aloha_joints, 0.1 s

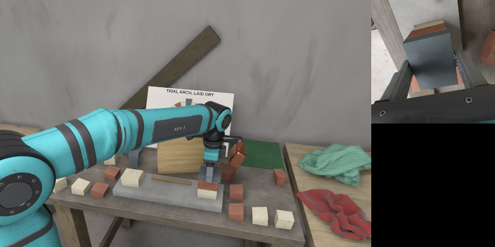R joints 48 -4 107 0 76 57, 431 -411 124, 0 0 -100, 97 -26 0, 61. Base. Camera -253 -265 696, 88 -7 -48, -7 -100 2
[0.837, -0.064, 1.875, 0.001, 1.327, 0.993, 0.56, 0.000, 0.000, 0.000]

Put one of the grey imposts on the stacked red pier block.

[0.837, -0.063, 1.876, 0.001, 1.328, 0.993, 0.69, 0.000, 0.000, 0.000]
